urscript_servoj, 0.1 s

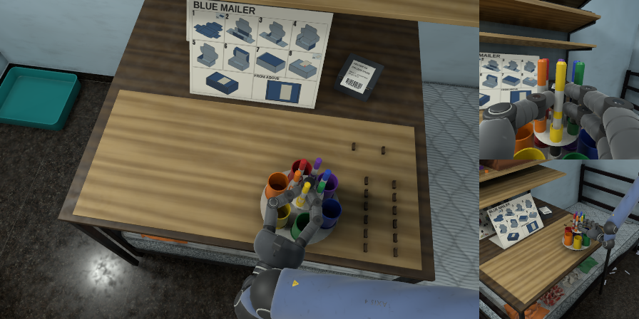R joints 92 29 -132 119 -34 -108 -107, 813 -164 998, 98 -20 1, -20 -98 0, 10, tips 0 -17 177, 15 16 178, -15 16 178. Torso joints 745. Base. Camera 491 -112 1797, 43 13 -90, 26 -97 -1
servoj([1.6089, 0.4991, -2.3007, 2.0787, -0.5998, -1.8922, -1.8739])
rq_move(238)
set_thumb([0.000, -0.017, 0.177])
set_index([0.015, 0.016, 0.178])
set_middle([-0.015, 0.016, 0.178])
set_torso([0.745])
set_base([0.000, 0.000, 0.0000])

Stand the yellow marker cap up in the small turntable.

rq_move(231)
set_thumb([0.000, -0.020, 0.177])
set_index([0.015, 0.018, 0.178])
set_middle([-0.015, 0.018, 0.178])
set_base([0.000, 0.000, -0.0002])
